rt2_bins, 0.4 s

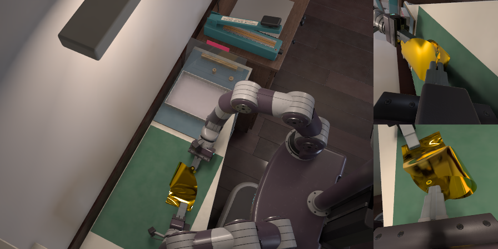R 409 35 19, 6 79 -61, 100 -8 0, 0. L 381 183 21, 15 -89 -42, -8 41 -91, 2. Base. Camera 249 422 1419, 18 -37 -91, -91 -42 0

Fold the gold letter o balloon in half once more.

0 128 127 130 128 128 128 255 128 128 127 130 128 128 252 128 128 128
